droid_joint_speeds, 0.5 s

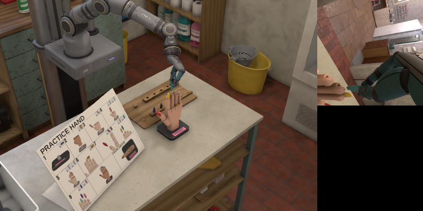R joints -11 45 13 66 -68 52 49, 665 70 264, 8 -51 -86, 99 -7 13, 0, tips 13 31 105, 14 43 106, 6 37 55. Torso joints 592. Base. Camera 1618 -879 1251, -57 52 -63, 67 74 0

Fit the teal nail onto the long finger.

[-0.03, 0.02, -0.04, 0.02, -0.04, -0.01, 0.12, 1.00, 0.002, 0.001, -0.002, 0.000, 0.000, 0.000, 0.000, 0.000, 0.000, 0.000, 0.000, 0.000, 0.000]
